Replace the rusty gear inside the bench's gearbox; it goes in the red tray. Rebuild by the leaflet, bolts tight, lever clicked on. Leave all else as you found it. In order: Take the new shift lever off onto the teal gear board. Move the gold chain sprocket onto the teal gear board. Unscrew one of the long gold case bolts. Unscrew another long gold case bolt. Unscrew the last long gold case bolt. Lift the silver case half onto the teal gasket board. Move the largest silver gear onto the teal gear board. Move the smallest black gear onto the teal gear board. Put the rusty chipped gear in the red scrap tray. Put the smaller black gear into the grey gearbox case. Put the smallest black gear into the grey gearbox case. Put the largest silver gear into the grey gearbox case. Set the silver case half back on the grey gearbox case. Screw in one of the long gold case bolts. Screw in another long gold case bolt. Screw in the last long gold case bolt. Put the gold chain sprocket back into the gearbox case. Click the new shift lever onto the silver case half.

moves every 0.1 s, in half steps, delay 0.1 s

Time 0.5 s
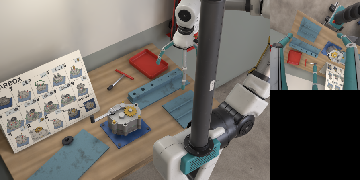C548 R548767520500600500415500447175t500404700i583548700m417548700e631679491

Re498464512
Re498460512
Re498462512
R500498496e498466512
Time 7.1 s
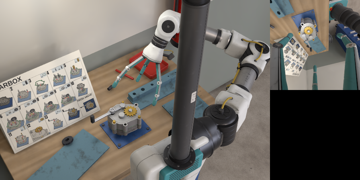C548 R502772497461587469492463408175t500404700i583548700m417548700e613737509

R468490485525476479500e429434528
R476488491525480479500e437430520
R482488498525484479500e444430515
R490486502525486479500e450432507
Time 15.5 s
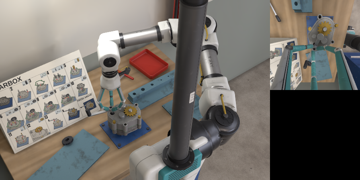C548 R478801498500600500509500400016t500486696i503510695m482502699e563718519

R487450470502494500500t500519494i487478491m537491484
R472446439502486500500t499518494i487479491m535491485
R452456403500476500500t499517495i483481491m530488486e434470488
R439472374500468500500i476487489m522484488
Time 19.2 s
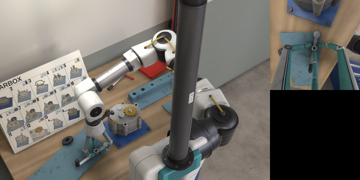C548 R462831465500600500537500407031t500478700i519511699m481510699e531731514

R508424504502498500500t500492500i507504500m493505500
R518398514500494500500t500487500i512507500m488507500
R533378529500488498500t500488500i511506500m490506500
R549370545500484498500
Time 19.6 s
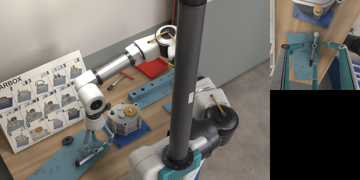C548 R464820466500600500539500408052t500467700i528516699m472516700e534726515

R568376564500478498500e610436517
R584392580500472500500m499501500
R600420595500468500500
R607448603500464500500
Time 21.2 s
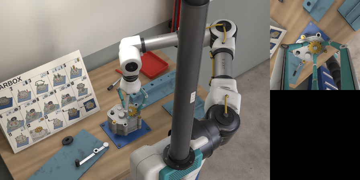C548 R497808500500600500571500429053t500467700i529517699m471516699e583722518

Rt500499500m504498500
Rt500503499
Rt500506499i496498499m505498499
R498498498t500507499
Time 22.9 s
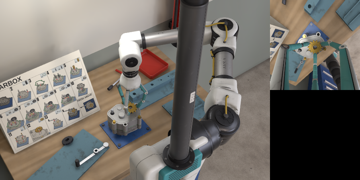C548 R497801499500600500571500429050t500468700i528516700m474516699e583720518

R381478441
R362500430e348490500
R356520428e344502492
R364546430e352518486
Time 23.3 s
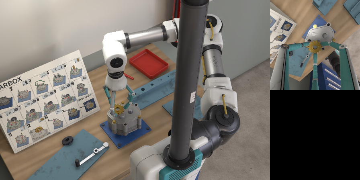C548 R481797492500600500571500429050t500468700i528516700m474516699e564717519

R378574437e366536483
R395600445e384550481
R415616456
R441618466m507494499
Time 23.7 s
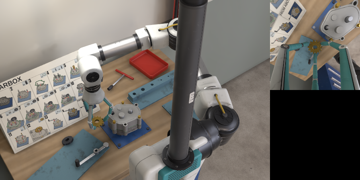C548 R461807482501600500571499429050t500468700i528516700m474516699e541720516

R465612477
R482592488
R492572494
R498550496
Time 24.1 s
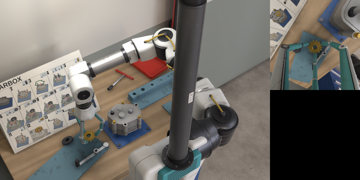C548 R453825478501600500571500429050t500468700i528516700m474516700e531730514

R500536498t500506499i494495499m505496499
R500522498t500502500i498498500m502499500
Rt500499500i501500500m499500500
Rt500499500i501501500m499501500
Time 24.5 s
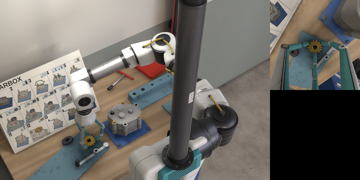C548 R453832478500600500571500429051t500468700i528517700m474516700e530734514

Rt500498500i502501500m498501500
Rt500498500i502501500m497501500
Rt500495500i504502500m494503500
Rt500497500i505502500m493503500
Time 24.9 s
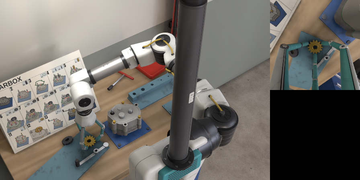C548 R453832478500600500571500429055t500465700i530518700m472517700e530734514

hold
Ri503501499m496502499
hold
Rm498500500
Ri499500500m501499500
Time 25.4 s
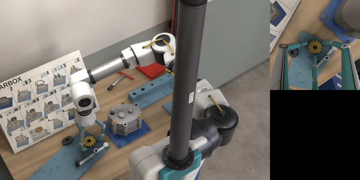C548 R453833478500600500571500429065t500462700i534519699m465520699e530734514

Ri498499500m502499500
Rt500502499i499500500
Rt500506498i494496499m507497499
Rt500499500i499500501m501499501
R500494498t500498501i500500501m500500501
R500476498
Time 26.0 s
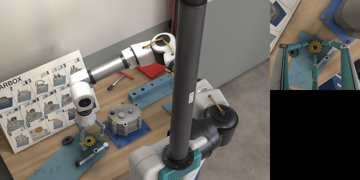C548 R453833478500600500571500429058t500464699i531518699m469518699e530734514

R500452498500502500500t500503500i497498500m503499500
R506422500500514500500t500509500i492495500m508495500
R516400500500530500500t500512500i489494500m511494500
R536392505500564500500t500512500i489494500m511494500
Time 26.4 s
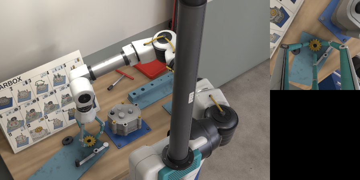C548 R453825479500600500568500427049t500469700i527515700m473516700e531732514

R554394509500598500500t500512500i489494500m511494500e564434514
R570400516500628500500t500503499i497498499m503498499e578434514
R578406518500644500500t500507498i491495497m508495497e588432512
R584414518498652498500t500504500i497498500m503498500e592440508
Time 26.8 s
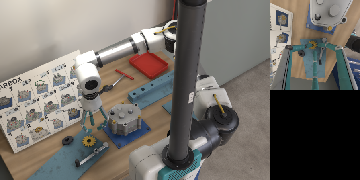C548 R462809481499600501523501403025t500481699i516509699m484510699e540721516

R584424518498656498500t500503500i496498500m504497500e594448506
R582446518498652498500t500505499i493496498m507496498e588456502
R574472516500640498500t500499500i500500501m499500500
R556502511500604498500t500503499i497498499m503498499
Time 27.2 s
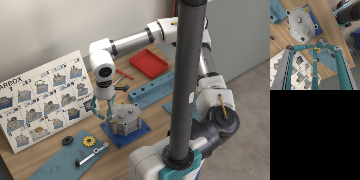C548 R475798484500600500445500417009t500487698i509505698m491505697e554712517

R536526507500568500500t500498501i504502502m496502502
R516536502500536500500t500501500i498499499m502499500
R506534498t500505499i493496498m507496498
R500522496t500500501i502501501m498501501
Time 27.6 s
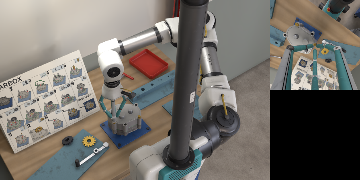C548 R481802486500600500417500444011t500486699i510506698m490506698e561711518

Rt500498501
R500504498
R500500498
hold
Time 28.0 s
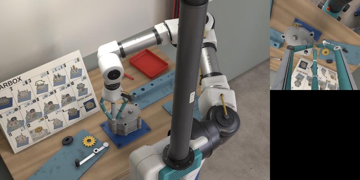C548 R481804485500600500417500445015t500486699i512507700m488507699e561713518

hold
R498504498500504500500
R498512498500508500500
R498518498
R498520498
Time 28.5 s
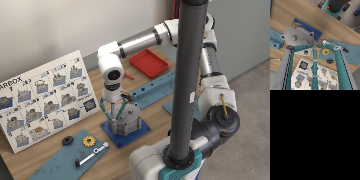C548 R481805486500600500415500447015t500486699i512507700m488507700e561713518

R498514498
hold
hold
Rt500502500i497498500m503499500
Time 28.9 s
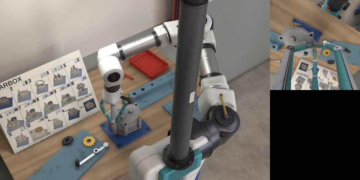C548 R480807486500600500415500448015t500486699i512507700m488507700e560714518

Rt500504500i495497500m504498500
Rt500504500m505498500
Rt500504500i495497500m504497500
Rt500499500i499500499m504497500
Rt500502499i496498498m503498499
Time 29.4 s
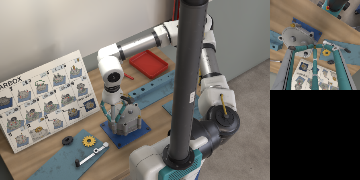C548 R480807486500600500415500448008t500488700i509505700m492505700e560714518

Rt500507497i491495496m508496496
Rt500508497i490494496
Rt500507498m508495496
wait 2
R500498496500452500500
R500498496500402500500
R500498498500360500500e506514506
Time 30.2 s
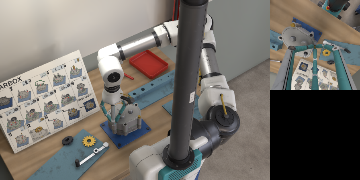C548 R480808486500600500417500444006t500490699i508505700m493504699e560715518

R500498498500342500500
R500498498502336500500t500507498i492493497m510497497
R498498498502334500500t500508497i491492496m511496496
R498498498502334500500t500509497i489491495m513495495e502514502
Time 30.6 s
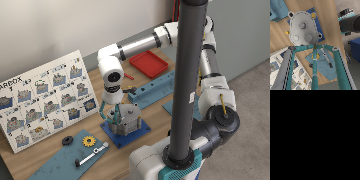C548 R481808486500600500480500402006t500490699i507505699m492504699e561717519

R498498498500334500500m513494495
R498498498500334500500i488490494
R498498498500332500500
R498498498500332500500i488490495e506510502
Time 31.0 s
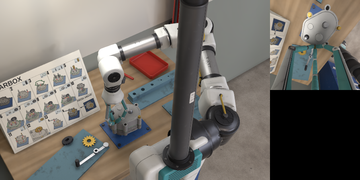C548 R481808486500600500564500423005t500490699i507505700m493505699e561719519

R498498498500332500500
R498498496500334500500
R498498496500334500500
R498498496500334500500e506512502
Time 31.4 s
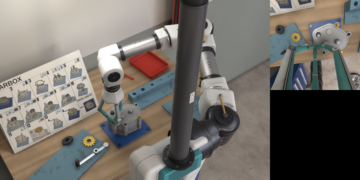C548 R481807486500600500600500502005t500491699i508505700m493505699e561721520

R498498496500332500500
R498498496500332500500
R498498496500332500500
R498498496500334500500e508510502
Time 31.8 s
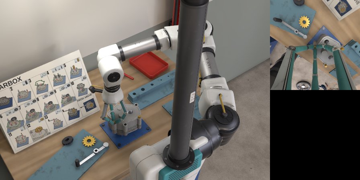C548 R481807486500600500561500579005t500491699i507505700m492505699e561723520

R498498496500334500500
R498498496500334500500
R498498496500332500500e504508500
R500498496500332500500
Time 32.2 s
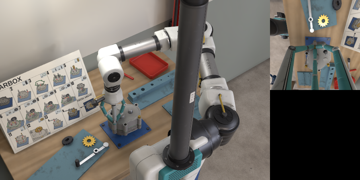C548 R481807486500600500477500597005t500491699i507505700m492505699e561725520

R500498496500332500500
R500498496500334498500
R500498496500350498500t500506498i492492496m510496496e506510502
R500498496500432498500t500502500i497497499m504499499
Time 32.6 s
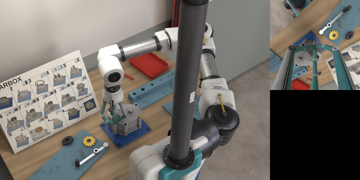C548 R480807486500600500409500542005t500490699i507505700m492504699e561726520

R500498496500528500500t500499500i501500500m499500500
R500498496500606500500t500499500i501501500m499501500e506496500
R500498498500646500500t500498500i502501500m498501500
R500498498500660500500t500498500i502501500e502490498
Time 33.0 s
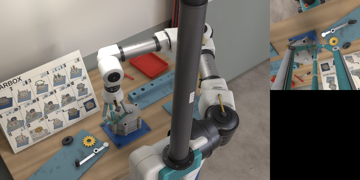C548 R480807486500600500405500532008t500489699i508505700m491506700e561726520

R498498498500664500500t500497500i502501500m498500500
R498498498500666500500t500499500
R498498498500666500500i502501500m498501500e506494500
R500498498502668500500
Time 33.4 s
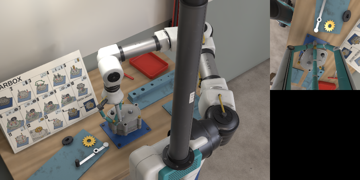C548 R480807486500600500463500593013t500486699i511507700m489506700e561725520

R500498498502668500500
R500498496502666500500t500499500e502488498
R500498496500666500500
R500498496500666500500i500500499
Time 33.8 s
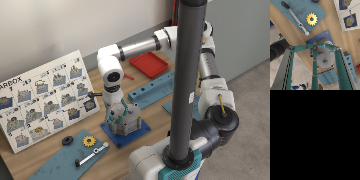C548 R481807486500600500549500587015t500486699i512507700m487507700e561723520

R500500496500668500500e502490498
R500500498502668500500
R498498498502668500500
R498496498502666500500
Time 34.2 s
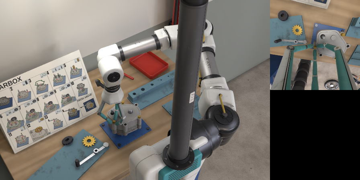C548 R481808486501600500599499516016t500486699i512507699m487507700e561722520

R498498498500666500500e502488498
R500498498500666500500
R500498498500666500500
R500498496502668500500
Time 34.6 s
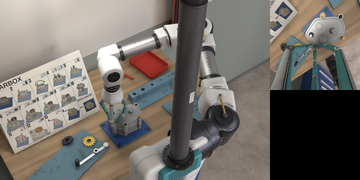C548 R480808486500600500574500433016t500486699i512507699m487507700e561720519

R500498496502668500500t500502500i498499500m503498499e504484498
R500498496500668500500t500505500i497498500m505497499
R498498498500666500500i497498500
R498498498500666500500t500505500i497498500m504498500
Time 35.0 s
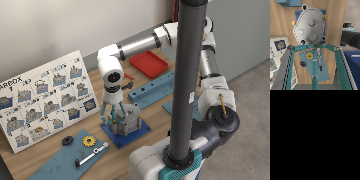C548 R481808486500600500494500400011t500488699i511507699m490506699e560717519

R498498498500658500500t500499500i496498500m499500500e500484496
R500498496500618500500t500501500i499499500m501500500
Rt500506498i494497498m506496498
R500498496500530500500t500511496i489494495m512493495
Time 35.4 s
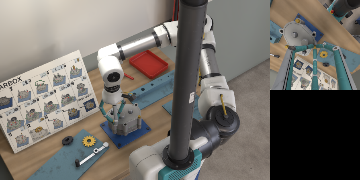C548 R480807486500600500422500437009t500488700i509505700m491505700e560715518

Rt500508497i492496496m508495496
Rt500506498
hold
R498498496500492500500m508495497
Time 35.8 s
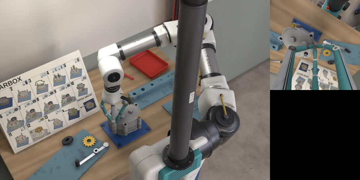C548 R481808486500600500415500448006t500490699i508504699m492505699e560714518

R498496496500450500500
R498496498500402500500
R498496498500364500500
R498498498500344500500e508518504
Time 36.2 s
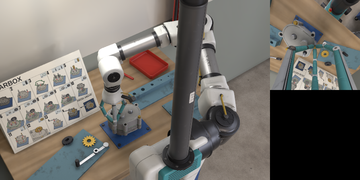C548 R481808486500600500427500432006t500490699i508505699m492504699e560715518

R498498498500336500500t500507497m510497496
R498496498502334500500
R498496496500334500500e504512502
R500496496500334500500t500506498i492494497m508496497
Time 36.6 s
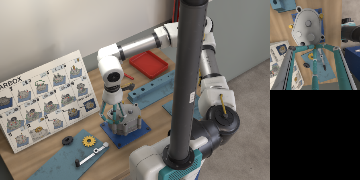C548 R480808486500600500503500400006t500491699i508505699m492505699e560718519

R500496496500334500500
R500498496500334500500
R500498496500332500500e506512502
R500498496500332500500
